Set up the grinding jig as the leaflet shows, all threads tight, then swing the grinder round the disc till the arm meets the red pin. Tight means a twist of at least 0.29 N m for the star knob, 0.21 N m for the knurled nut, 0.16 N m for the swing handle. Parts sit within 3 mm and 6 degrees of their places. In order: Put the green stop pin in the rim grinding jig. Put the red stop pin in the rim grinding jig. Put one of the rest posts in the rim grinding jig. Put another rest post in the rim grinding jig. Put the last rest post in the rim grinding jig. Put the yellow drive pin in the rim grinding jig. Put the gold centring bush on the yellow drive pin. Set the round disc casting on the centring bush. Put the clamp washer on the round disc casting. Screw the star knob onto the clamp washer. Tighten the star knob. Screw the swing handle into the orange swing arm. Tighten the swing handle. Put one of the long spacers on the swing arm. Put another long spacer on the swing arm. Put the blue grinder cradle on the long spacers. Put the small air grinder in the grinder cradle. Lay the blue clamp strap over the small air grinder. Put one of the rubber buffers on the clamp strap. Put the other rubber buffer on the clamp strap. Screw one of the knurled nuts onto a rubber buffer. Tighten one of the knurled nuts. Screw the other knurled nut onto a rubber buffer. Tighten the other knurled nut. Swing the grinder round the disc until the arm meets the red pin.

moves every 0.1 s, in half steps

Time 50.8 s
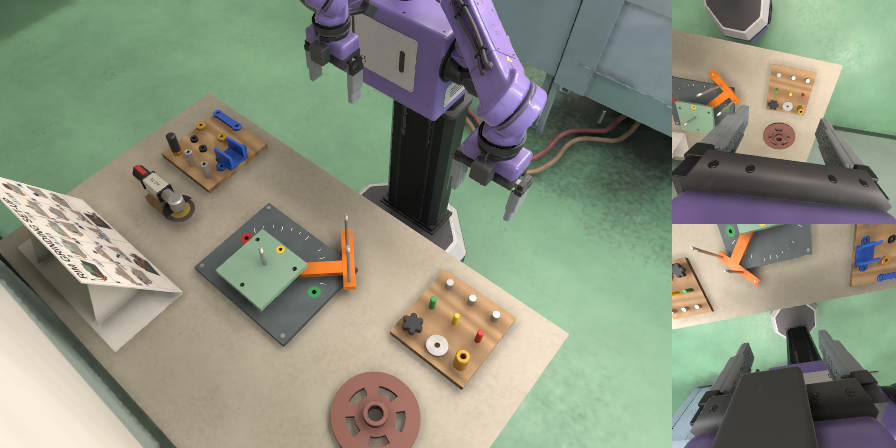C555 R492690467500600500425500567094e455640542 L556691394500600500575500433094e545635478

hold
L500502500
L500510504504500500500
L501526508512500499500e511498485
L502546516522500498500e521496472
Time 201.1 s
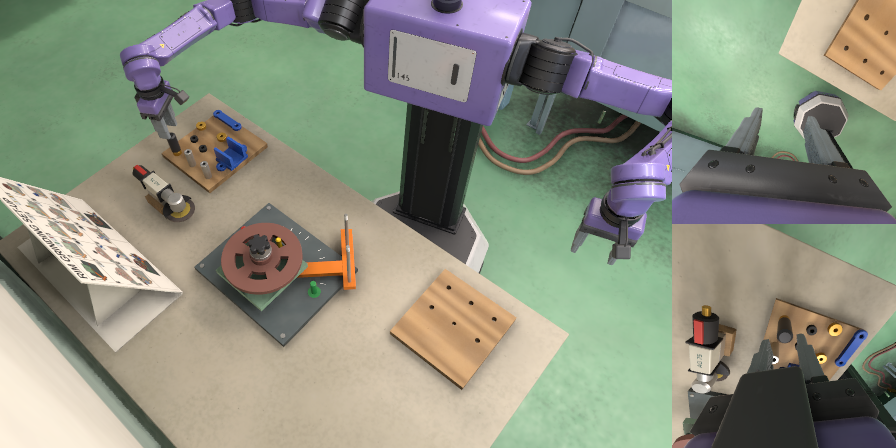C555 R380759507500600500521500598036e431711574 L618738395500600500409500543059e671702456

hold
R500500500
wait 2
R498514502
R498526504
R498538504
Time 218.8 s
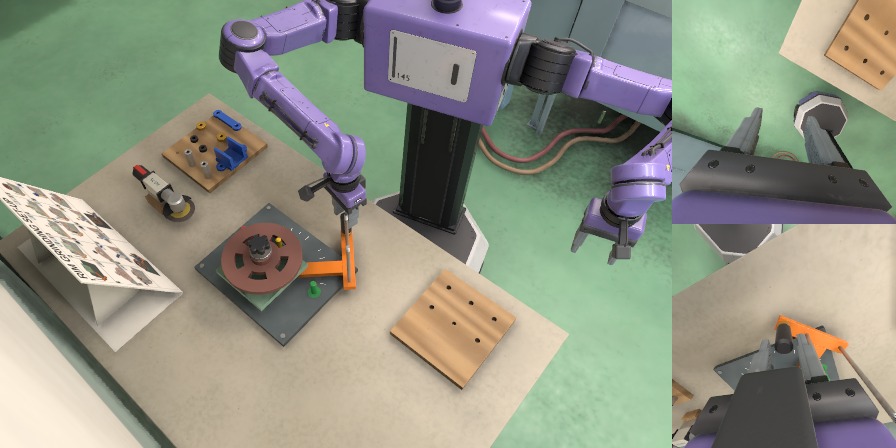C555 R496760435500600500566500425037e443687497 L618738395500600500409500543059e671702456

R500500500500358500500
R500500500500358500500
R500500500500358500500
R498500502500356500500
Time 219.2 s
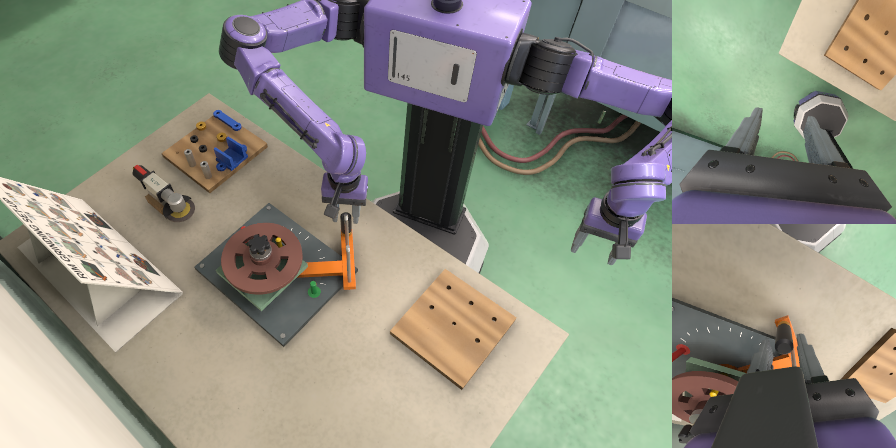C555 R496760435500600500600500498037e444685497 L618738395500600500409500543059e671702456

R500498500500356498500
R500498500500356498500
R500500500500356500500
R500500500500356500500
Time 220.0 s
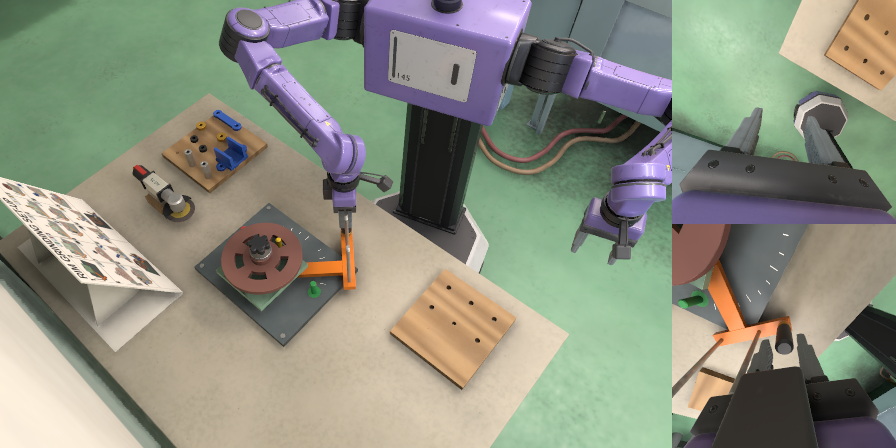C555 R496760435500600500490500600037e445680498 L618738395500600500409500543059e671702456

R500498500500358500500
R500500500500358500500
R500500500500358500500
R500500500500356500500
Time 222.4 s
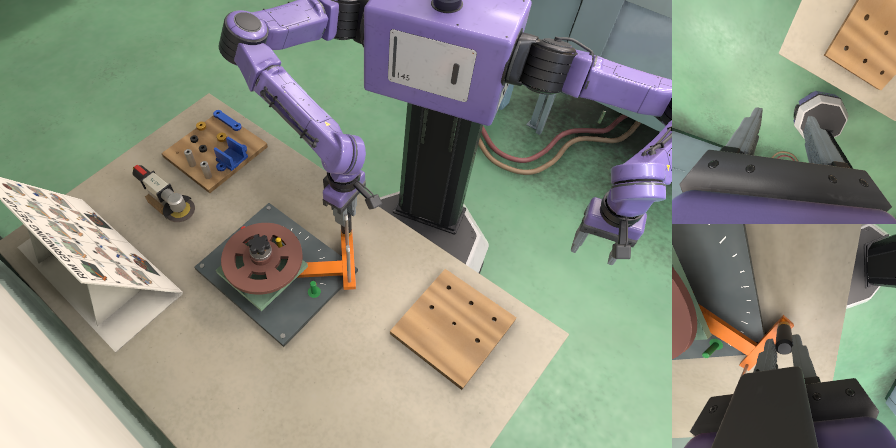C555 R495760435500600500558500581025e444682497 L618738395500600500409500543059e671702456

R500500500500644500500
R500500498500644500500
R500500498500642500500
R500500498500644500500
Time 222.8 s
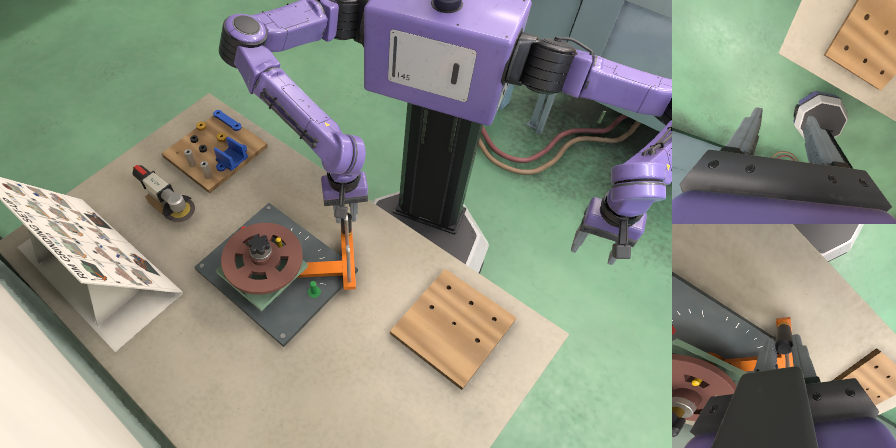C555 R496760435500600500600500500025e444684497 L618738395500600500409500543059e671702456

R500500498500644500500
R500500498500644500500
R500500498500644500500
R498500498500644500500
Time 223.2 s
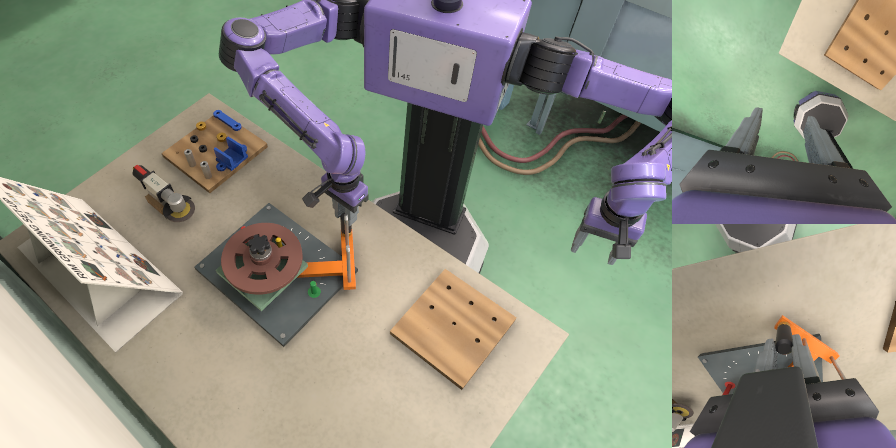C555 R496760435500600500567500426025e443686498 L618738395500600500409500543059e671702456

R498500498500644502500
R498500498500644502500
R498500498500644502500
R498500500500644500500
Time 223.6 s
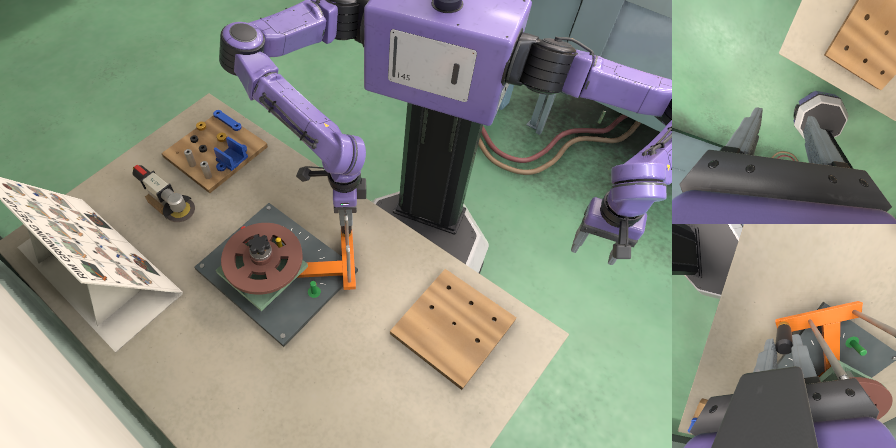C555 R496760435500600500489500401025e442689498 L618738395500600500409500543059e671702456

R498500500500644500500
R498500500500644500500
R498500500500636500500
R498500500500596500500
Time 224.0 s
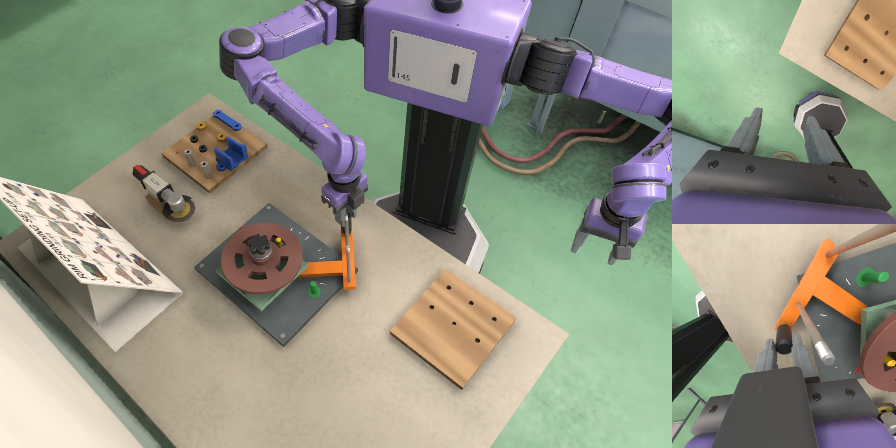C555 R496760435500600500426500433025e441692498 L618738394500600500409500543059e671702456

R498500500500552500500
hold
hold
hold
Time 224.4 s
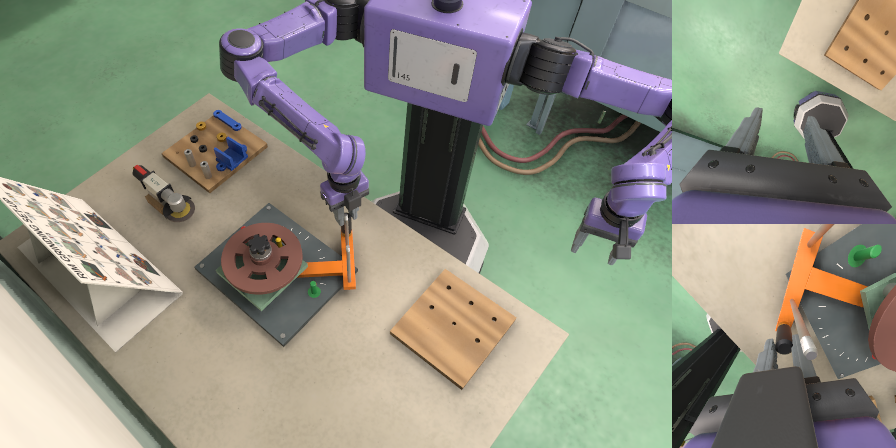C555 R496760435500600500412500452025e441693498 L618738395500600500409500543059e671702456

R498500500500452500512
R498500500500406500500
R500498502500368500500
R500498502500358500500
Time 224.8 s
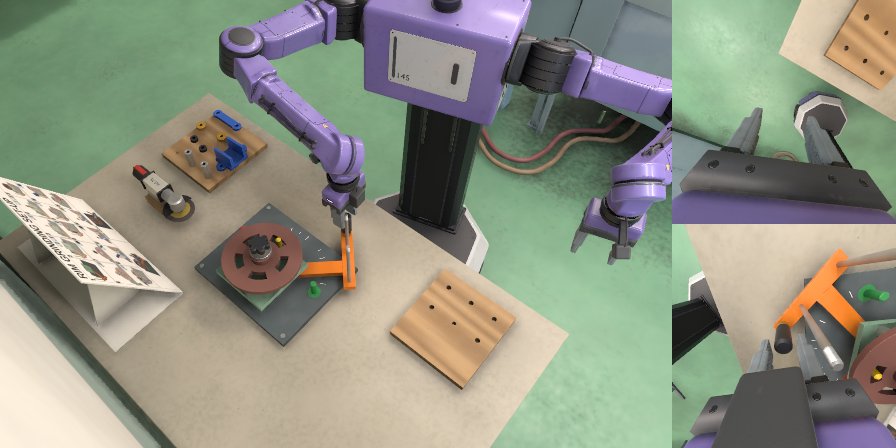C555 R495760435500600500439500421037e441691498 L618738395500600500410500543059e671702456

R502498502500356500500
R500500500500356500500
R500500500500356500500
R500500500500356500500
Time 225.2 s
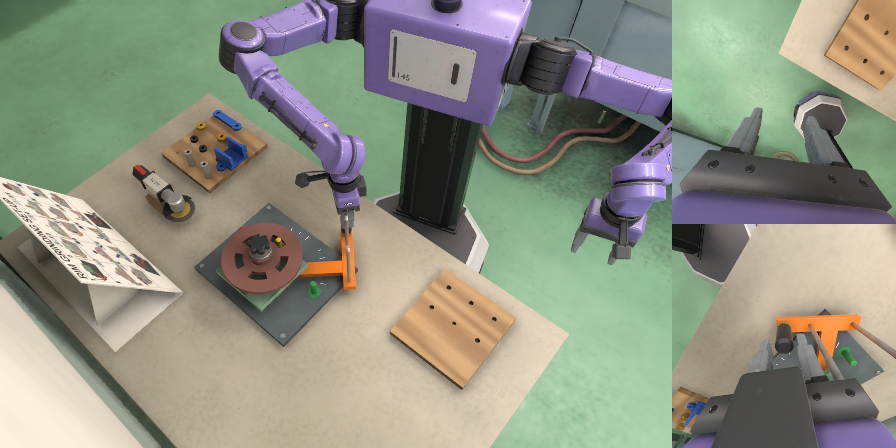C555 R496760435500600500519500402037e442688498 L618738395500600500409500543059e671702456

R500500500500356500500
R500500500500356500500
R500500500500356500500
R500498500500356498500
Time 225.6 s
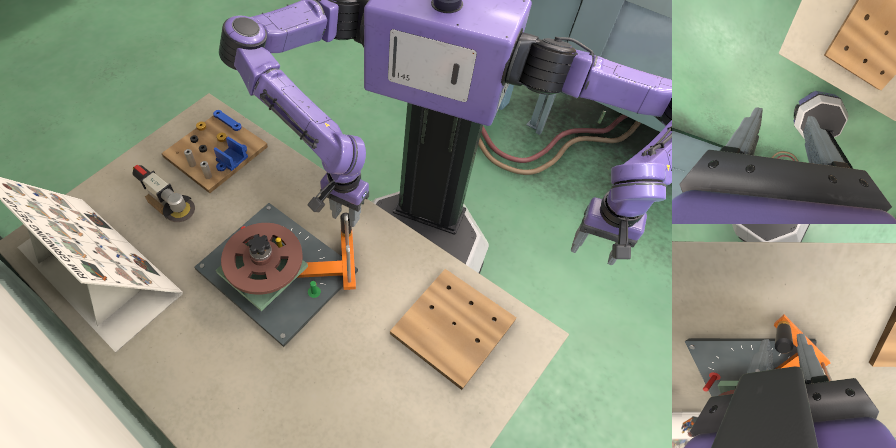C555 R496760435500600500591500458037e443685497 L618738395500600500409500543059e671702456

R500500500500358500500
R500498500500358498500
R500498500500358500500
R500500502500356500500
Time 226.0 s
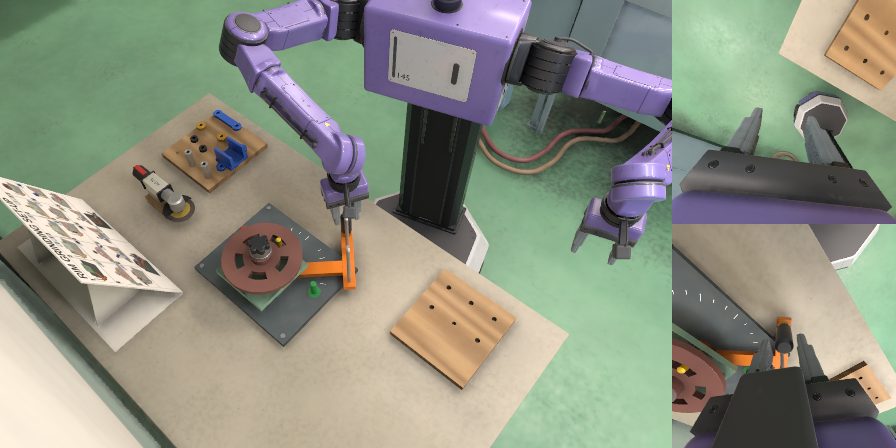C555 R496760435500600500592500539037e444683497 L618738395500600500409500543059e671702456

R500500500498356500500
R500500500500356498500
R498500500500356500500
R498500500500356500500
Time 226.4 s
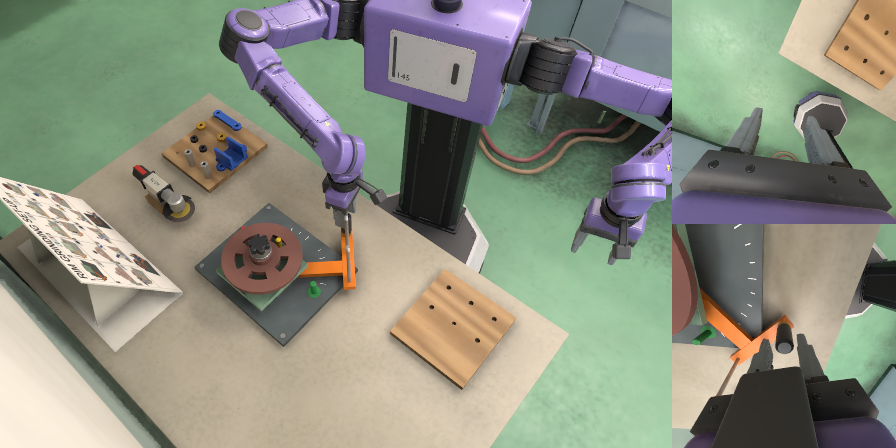C555 R496760435500600500532500595037e445681497 L618738395500600500409500543059e671702456

R500498500500356500500
R500498500500356500500
R500498500500356500500
R500500500500356500500
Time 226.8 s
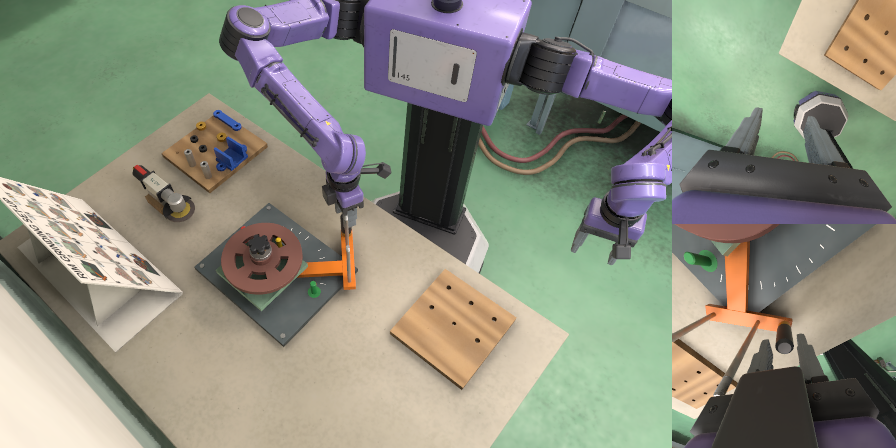C555 R496760435500600500451500587037e445679497 L618738395500600500409500543059e671702456

R500500500500358500500
R500500500500358500500
R500500500500358500500
R500500502500364500500
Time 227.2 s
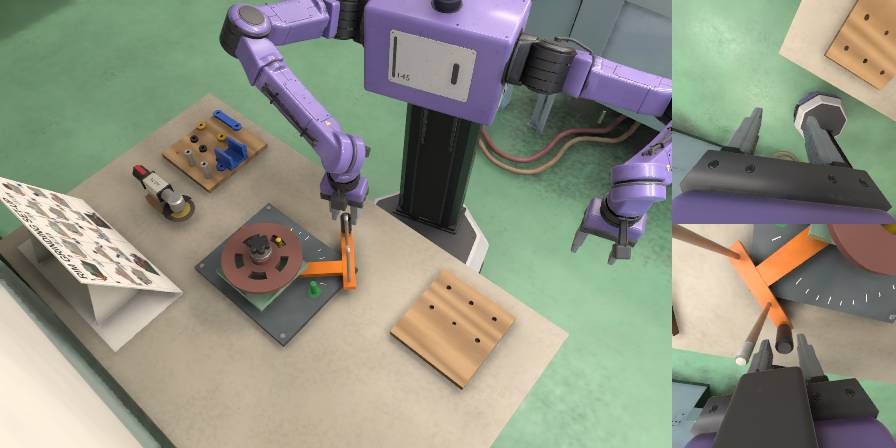C555 R496760435500600500402500522037e446678498 L618738395500600500409500543059e671702456

R500500502500402500500
hold
hold
hold
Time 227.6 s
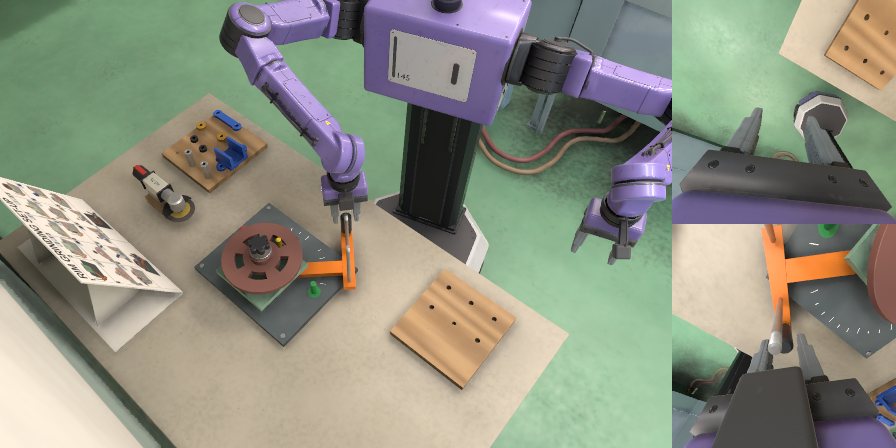C555 R496760435500600500401500489037e446678498 L618738395500600500409500543059e671702456

hold
R500500500500546500464
R500500500500592500500
R500500500500630500500
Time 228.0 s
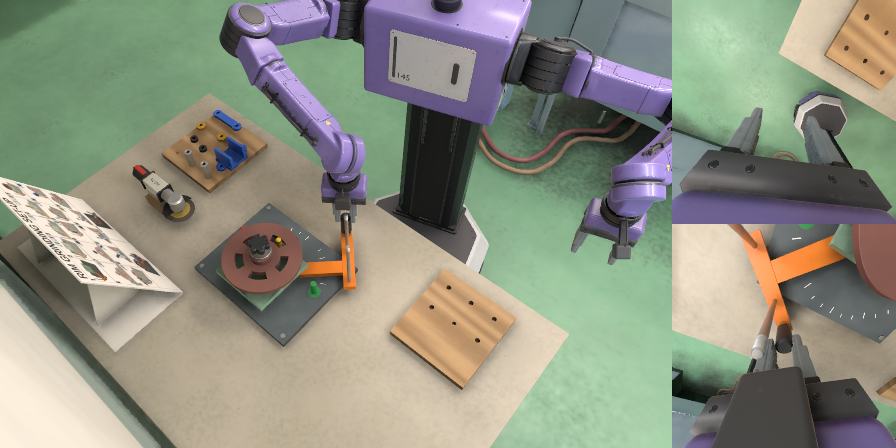C555 R496760435500600500402500520025e446678498 L618738395500600500409500543059e671702456

R500500500502640500500
R498500500502642500500
R498500500500642500500e494514501
R498500500500642500500
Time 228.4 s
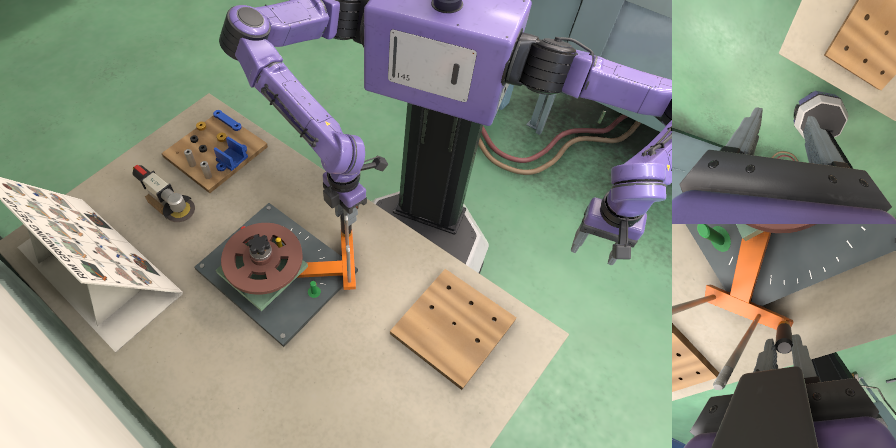C555 R496760435500600500440500580025e445679498 L618738395500600500409500543059e671702456

R500500500500642500500
R500500500500644500500
R500500500500644500500
R500500500500642500500
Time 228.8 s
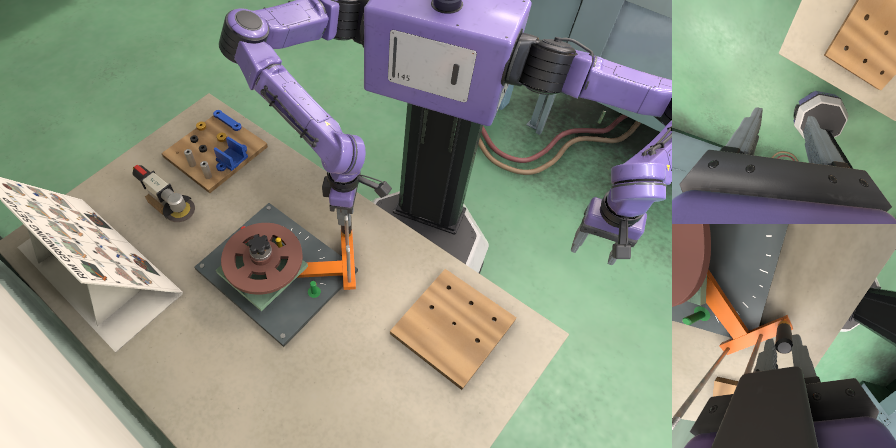C555 R496760435500600500529500596025e445681498 L618738395500600500409500543059e671702456

R500500500500642500500
R500500500500642500500
R500500500500642500500
R500500500500642500500
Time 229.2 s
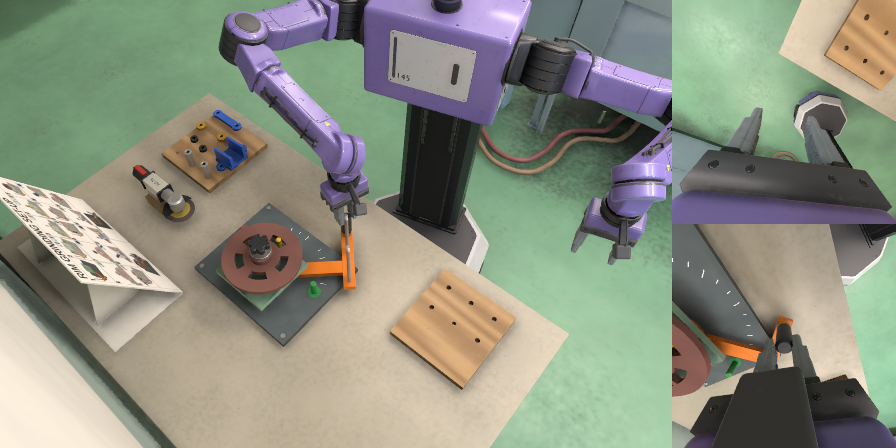C555 R496760435500600500590500543025e444683498 L618738395500600500409500543059e671702456

R500500500500642500500
R500500500500642500500
R500500500500642500500
R500500500500642500500
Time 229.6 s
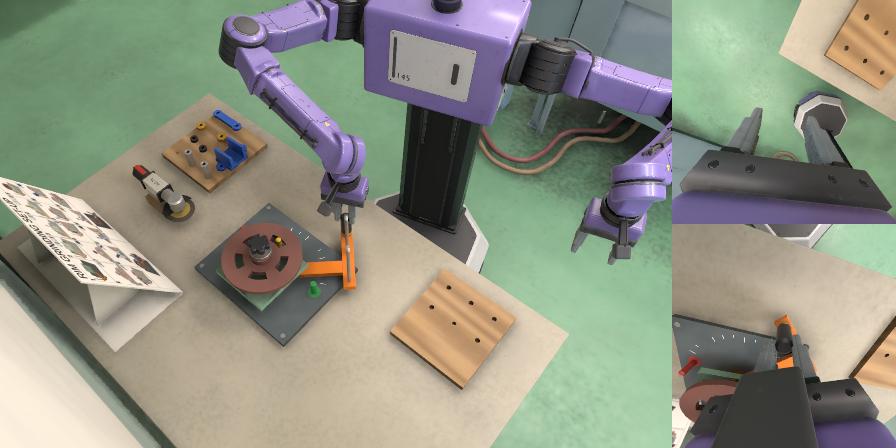C555 R496760435500600500593500463025e443685498 L618738395500600500409500543059e671702456

R500500500500644500500
R500500500500644500500
R500500500500644500500
R500500500500642500500
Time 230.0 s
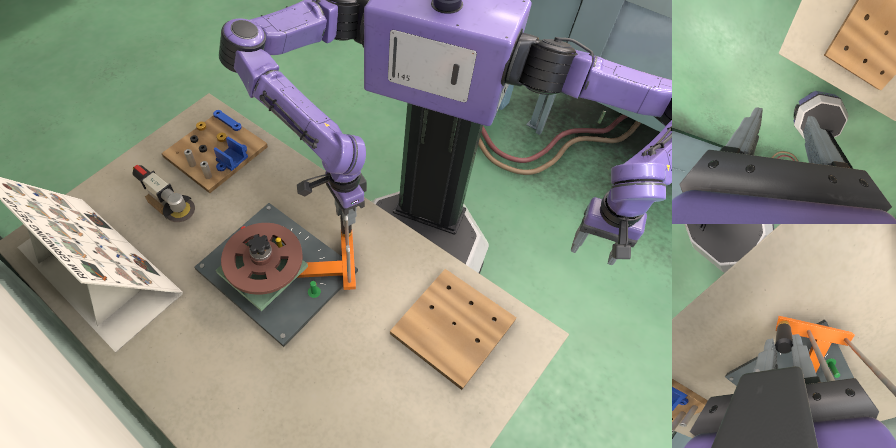C555 R496760435500600500544500410025e443687498 L618738395500600500409500543059e671702456

R500500500500642500500
R500500500500642500500
R500500500500642500500
R500500500500642500500e492526503
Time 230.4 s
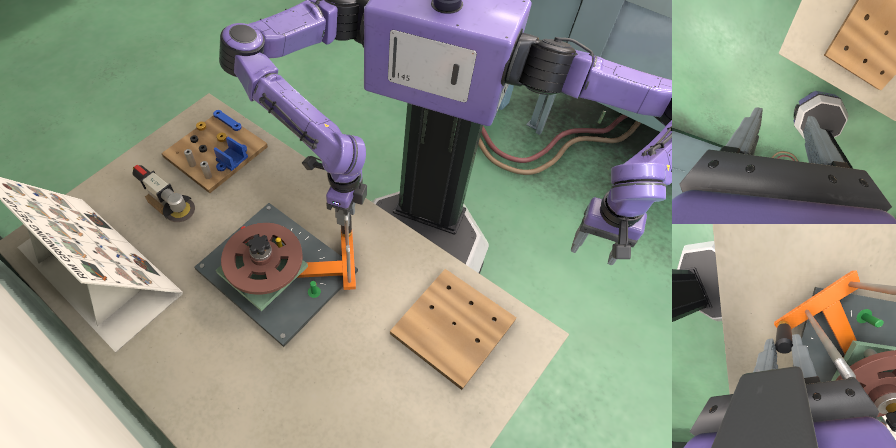C555 R496760435500600500454500411025e442690498 L618738395500600500409500543059e671702456

R500500500500634500500
R500500500500596500500
R500500500500552498500
hold
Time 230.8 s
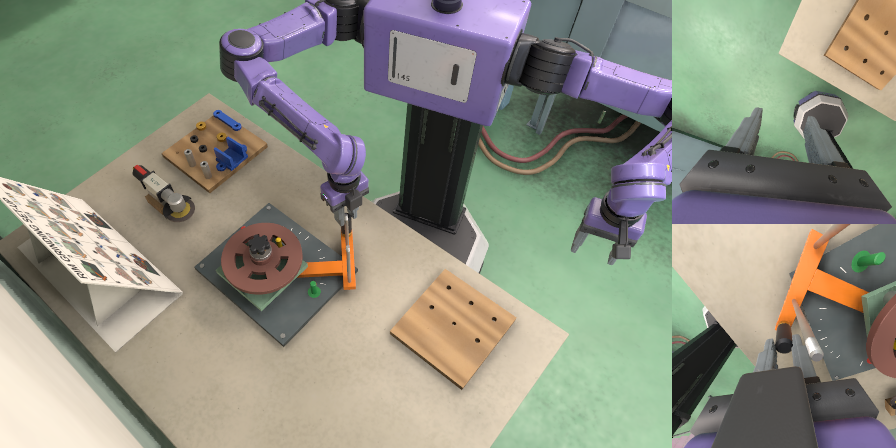C555 R496760435500600500415500447025e441693498 L618738395500600500409500543059e671702456

hold
R500500500500500500500
hold
R500500500500492500511
R500500500500454500500
R500500500500410500500
